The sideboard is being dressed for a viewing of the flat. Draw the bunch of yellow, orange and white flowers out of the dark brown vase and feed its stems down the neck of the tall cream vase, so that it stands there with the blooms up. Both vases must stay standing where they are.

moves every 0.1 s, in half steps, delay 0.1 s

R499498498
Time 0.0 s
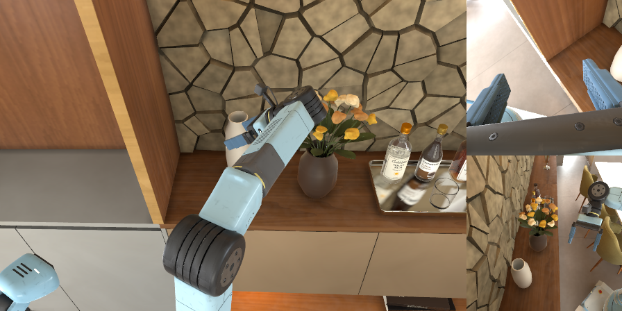C545 R491686454426560529546514588094e480653340

R506502500503506501500
R519510500507514502500
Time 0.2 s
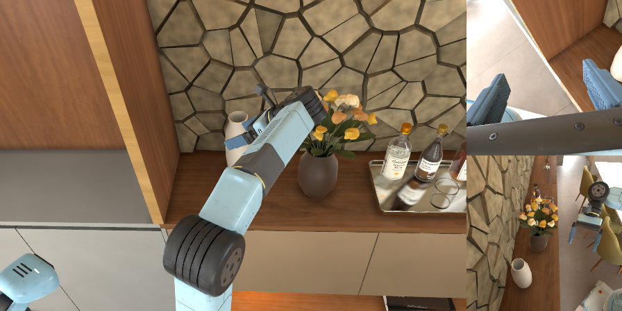C545 R491686454426560529546514588094e480653340

R533518497511522502500
R542522498516528503500
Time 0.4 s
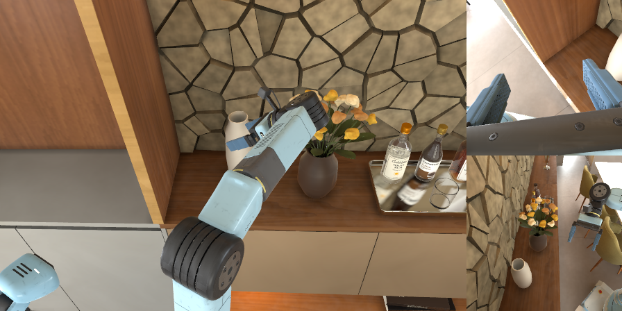C545 R494688454427558536552512585094e479652339

R548526497518530504500
R553528500518532504500
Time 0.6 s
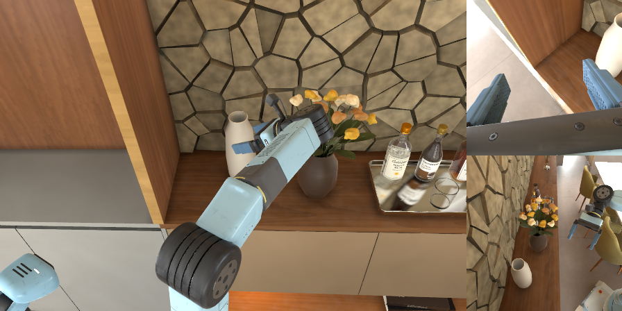C545 R499690454431555547560508579094e478652335

R553528500518534504500
R554530502518534504500
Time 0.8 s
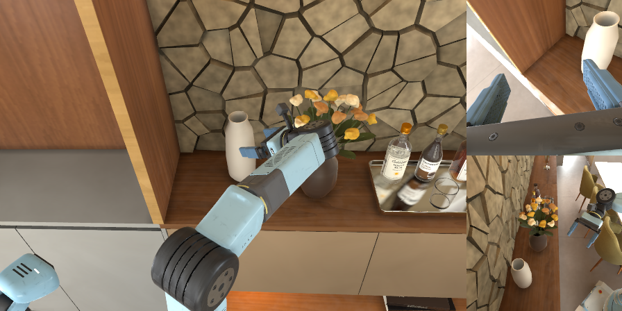C545 R505694454436550559569504572094e476651332

R558530502518534504500
R559532504518532504500
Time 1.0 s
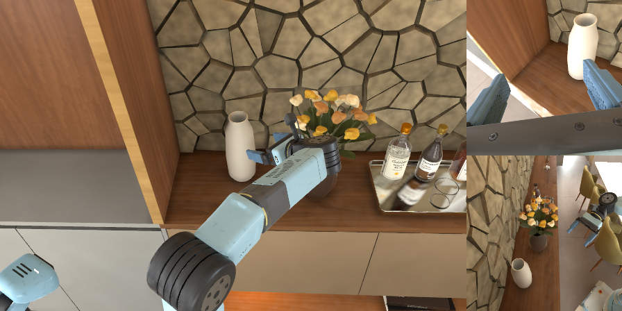C545 R511697454444544570578500563094e475651329

R557532505518532504500
R562532507518534504500
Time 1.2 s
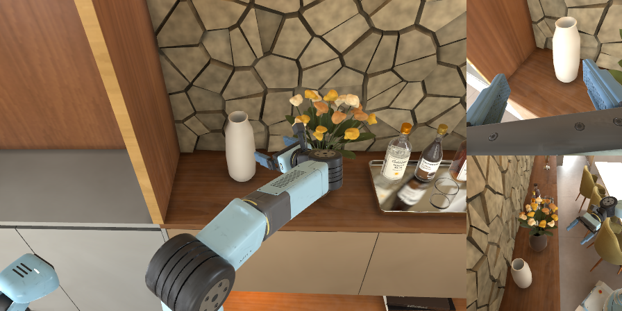C545 R517701455451538579585498553094e475651328

R562532507518534504500
R562534507518534504500
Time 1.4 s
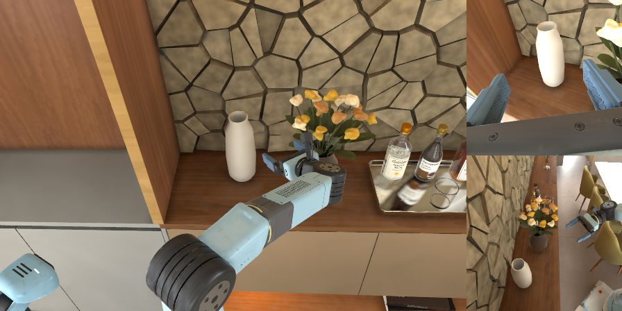C545 R524705456461531587591496542094e475651328

R563534509518534504500
R568534512518532504500
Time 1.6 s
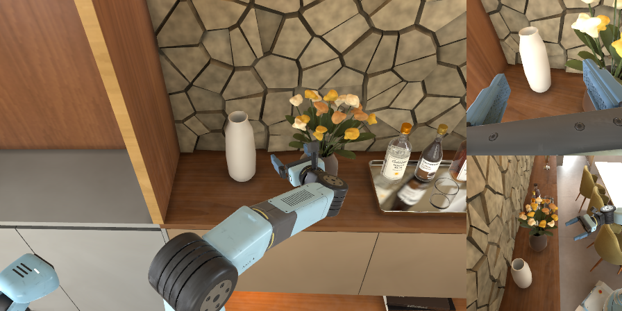C545 R531709457472525593595495530094e476651329

R568534512519532506500
R570536511519534506500
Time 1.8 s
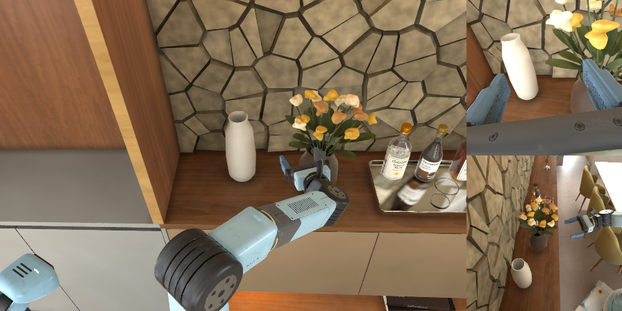C545 R538713459483518597598495518094e478651331

R568536512518534504500
R569536513517532505500
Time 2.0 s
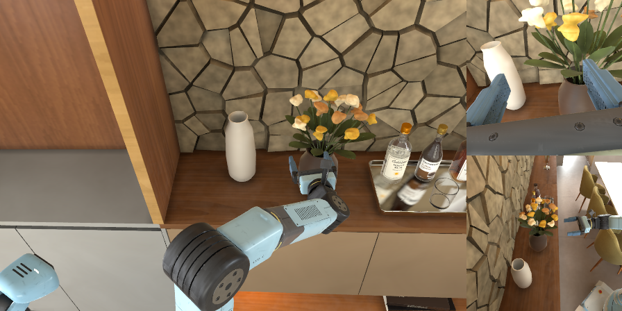C545 R546717460495511599600497505094e481652334

R560532512514528503500
R548524508511522502500
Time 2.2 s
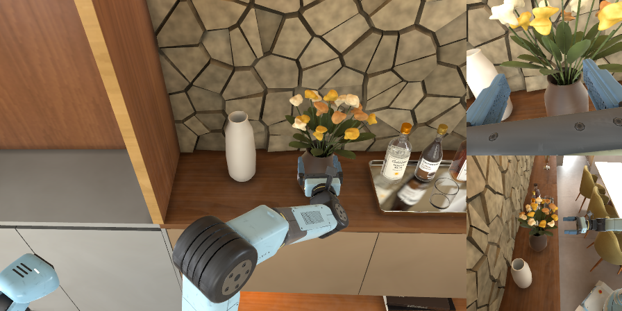C545 R553721461506505600600499494094e484653338

R529512504509514501500
R511504502
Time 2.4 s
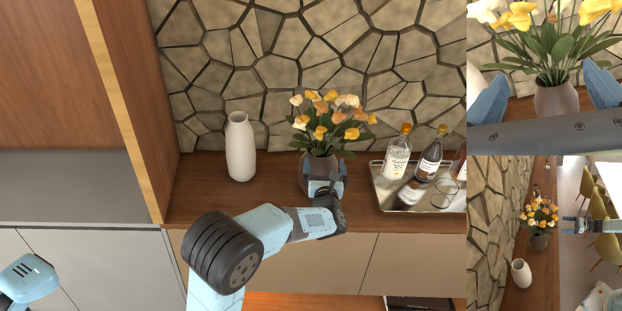C545 R558724462513501599599499487094e487654342

hold
hold
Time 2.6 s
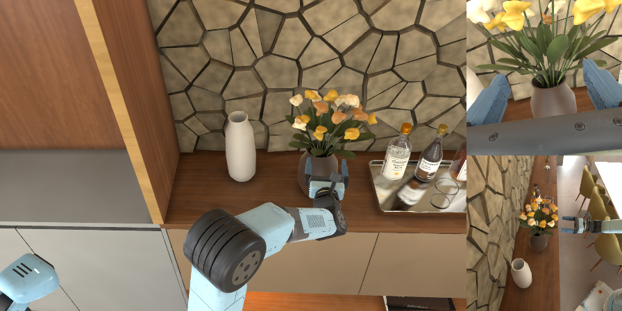C545 R559724463514500599599500486094e488654343

hold
hold
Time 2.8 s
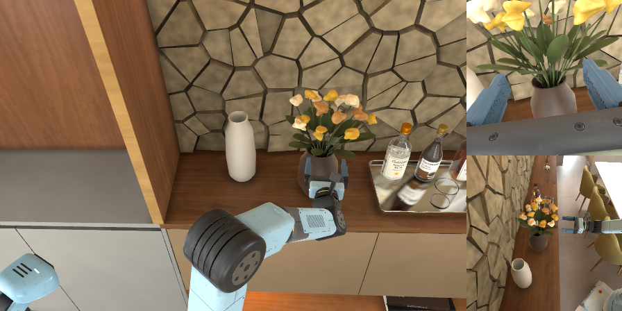C545 R559724463514500599599500486094e488654343

hold
R497494499
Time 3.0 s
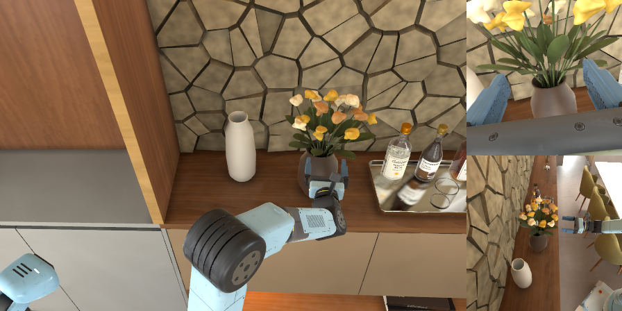C545 R559724463514500599599500486094e488654343

hold
hold
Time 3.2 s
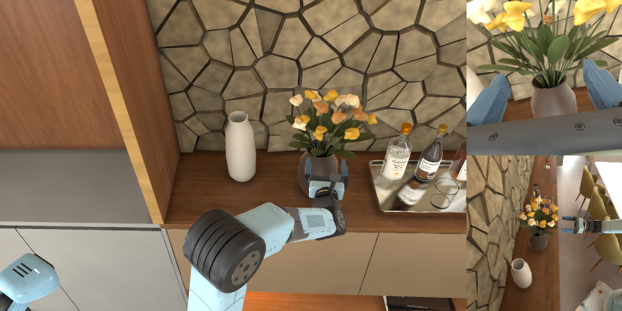C545 R558724463514500599599500486094e488654343

hold
R498522511501504502500
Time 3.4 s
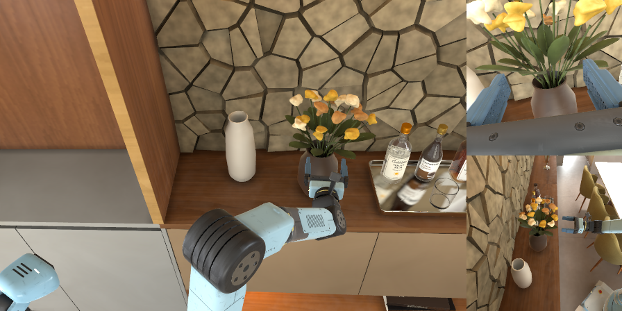C545 R558724463514500599599500486094e488654343

R495548527503508503500
R497566546503510503500
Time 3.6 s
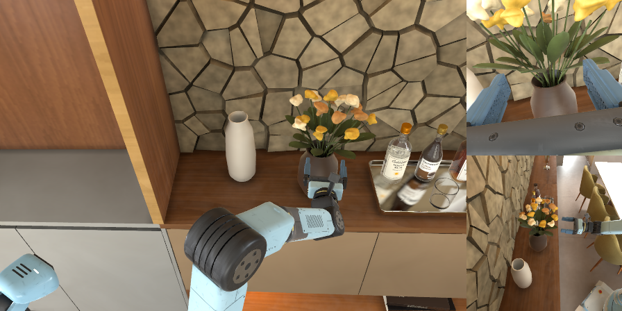C545 R558727464516500599599501484094e488655344

R500568558503510503500
R505566573503510503500
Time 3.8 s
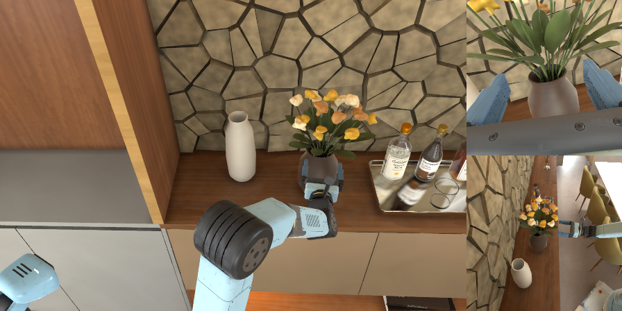C545 R558734470520499598598502480094e492657351

R510552579503510501500
R516530586501508502500
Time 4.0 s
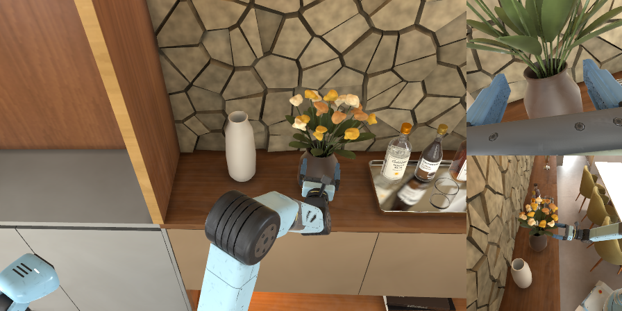C545 R559742478523498597597503477094e496660360

R519510587
R519500576
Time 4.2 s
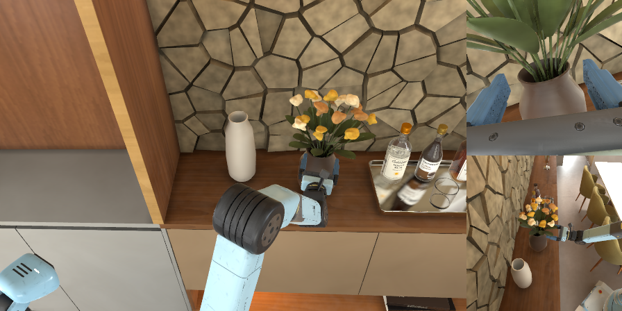C545 R561744488526498597597504474094e499664367

R516496560
R512494545
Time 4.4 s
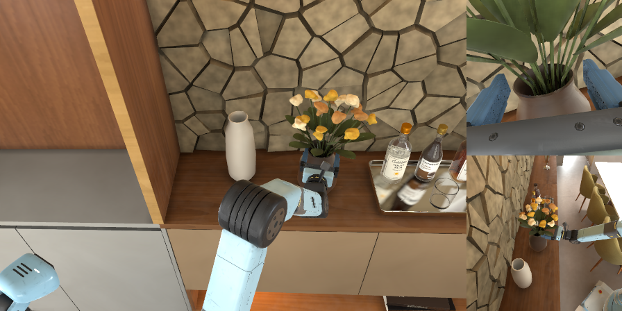C545 R563745495526498597597504474094e501667373

R508494533
R504494516
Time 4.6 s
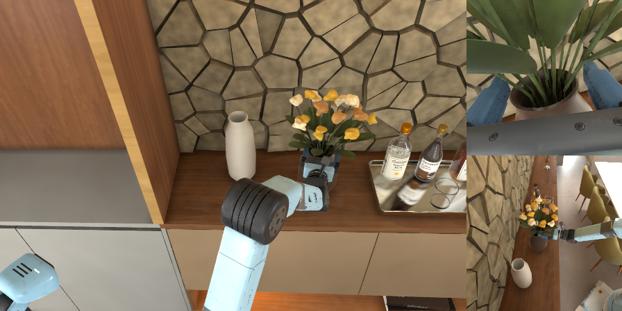C545 R564745500526498597597504474094e502669376

R501496504
hold
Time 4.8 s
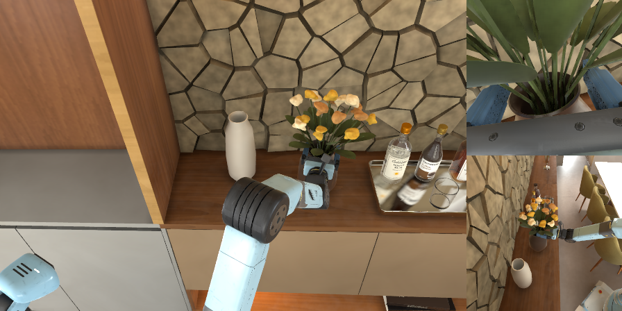C545 R564744501526498597597504474094e503670377

R499498498502500499497
hold
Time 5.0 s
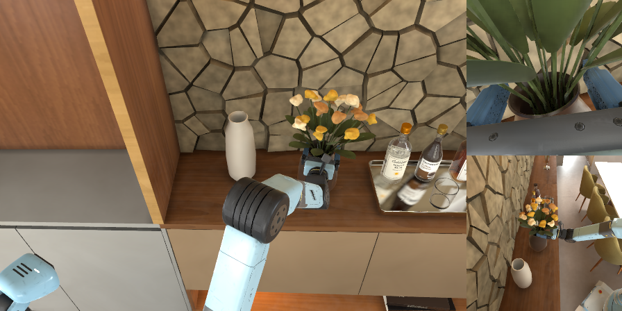C545 R564744502526498597597504474094e503670377

R499498498500500500500
R500496500500500500497
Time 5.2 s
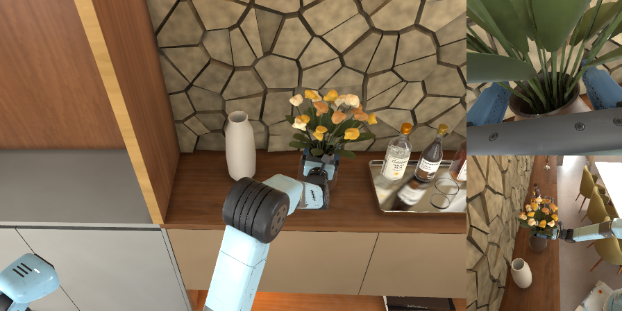C545 R564744501526497597597504474091e503670377

hold
R499498498500500500497
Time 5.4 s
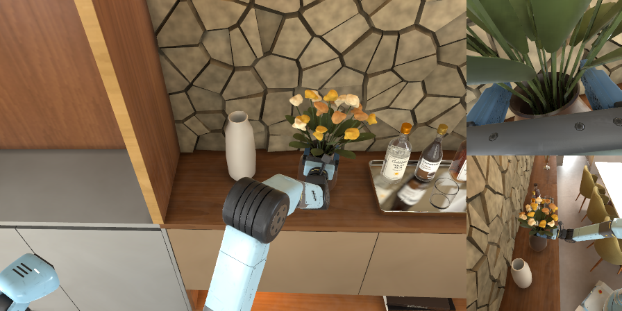C545 R564744502526497597597504474088e503670377

hold
R499496498500500500497
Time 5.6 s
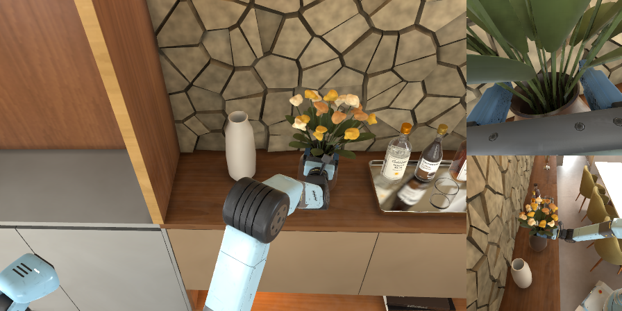C545 R564744501526497597597504474085e503670377

hold
R498496501500500500497
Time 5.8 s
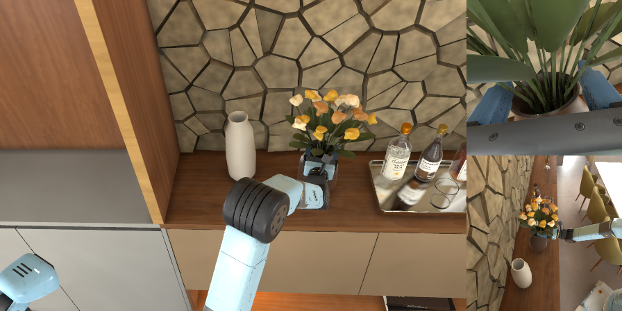C545 R564744501526497597597504474082e503670377

hold
R497498499500500500497
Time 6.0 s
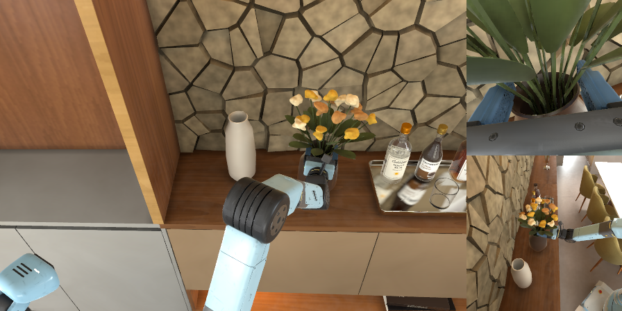C545 R564744502526498597597504474079e503670377

hold
R499496498500500500497
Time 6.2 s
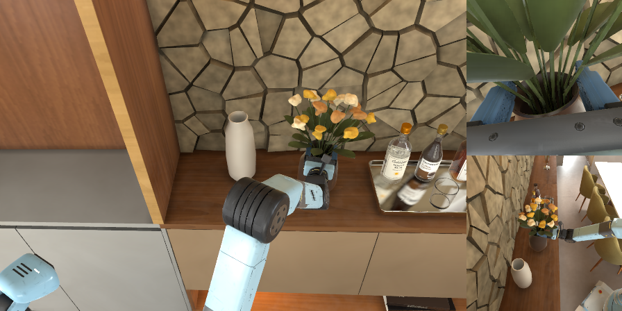C545 R564744501526498597597504474076e503670377

hold
R499496498500500500497
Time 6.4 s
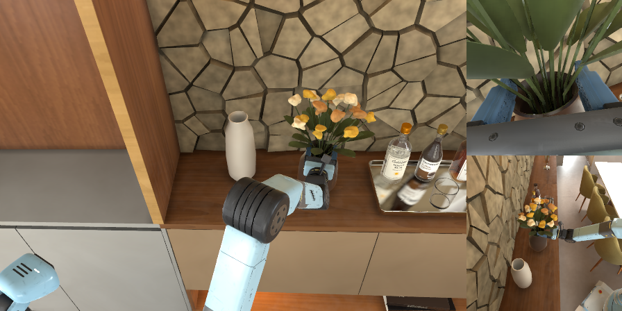C545 R564744501526498597597504474074e503670377

hold
R500496500500500500497
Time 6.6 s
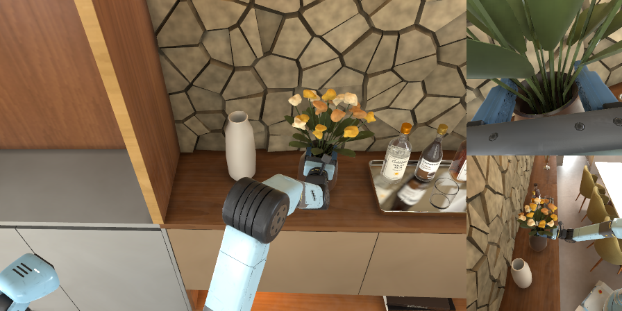C545 R564744501526498597597504474074e503670377

R500496500500500500497
R499496498500500500497
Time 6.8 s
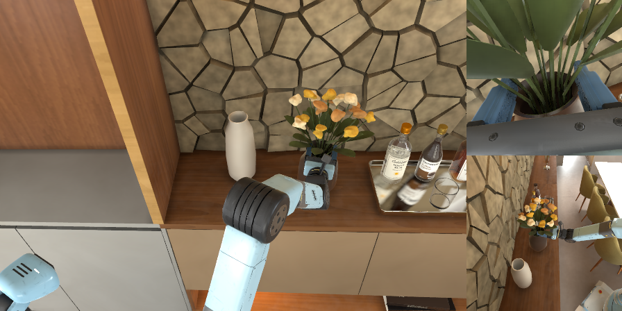C545 R564744502526498597597504474073e503670377

R497496499500500500497
R497496499500500500497
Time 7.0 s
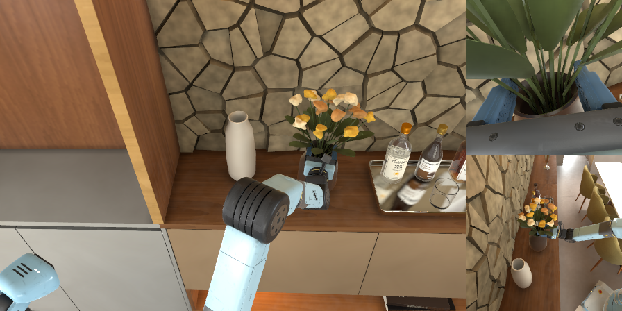C545 R564744501526498597597504474073e503670377

R497496499500500500497
R500486500502500499497
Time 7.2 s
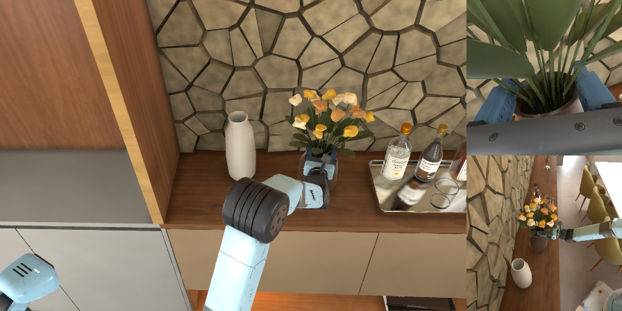C545 R564744501526498597597504474072e503670377

R501468502501500497497
R498446505501500497497
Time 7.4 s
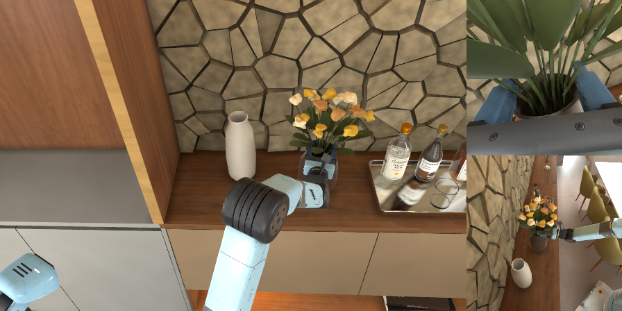C545 R564743502526498597597504474072e503670377

R494428506502498499497
R493412509503496497497
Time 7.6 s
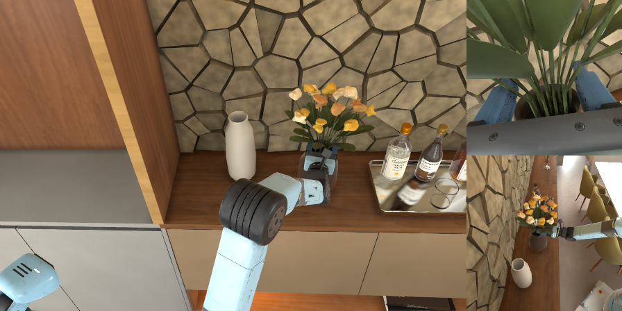C545 R564737502526497597597504474072e502668375

R493398505502494495497
R490388502505490496497
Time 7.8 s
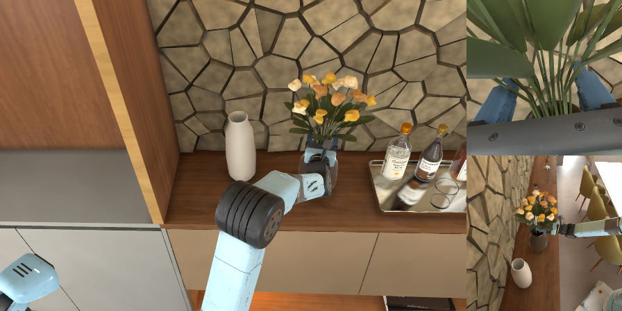C545 R563727503524496597597503476071e500666371

R492386496505488496500
R495386498505484496497
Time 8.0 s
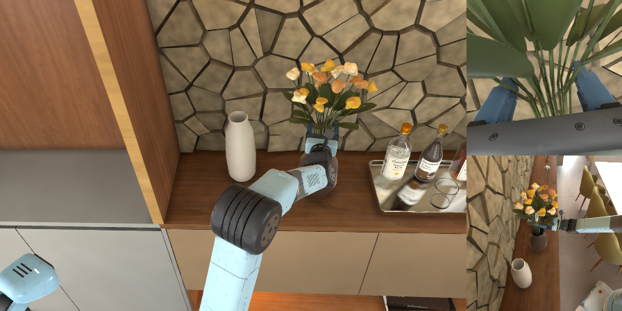C545 R562716504520494598598502480071e498664367

R499384496504482499500
R497386497502478499497e497490475
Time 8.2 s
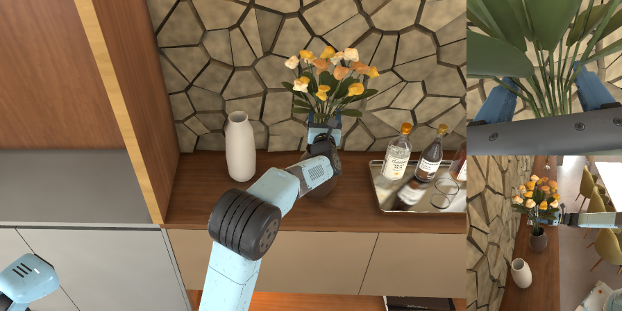C545 R562704503514492599599501486071e497662363

R493384492504474499500
R483388493504470499497
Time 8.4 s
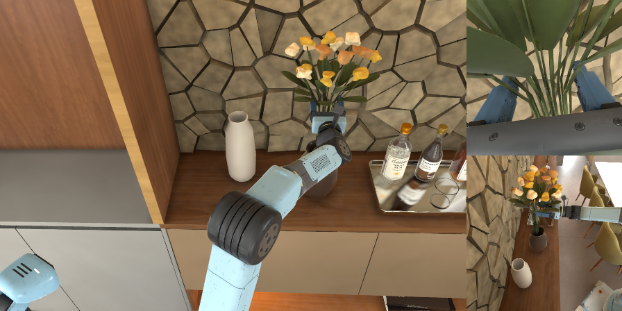C545 R562692503505492600600501495071e497661360

R467392497506468498500
R443402506506468498497
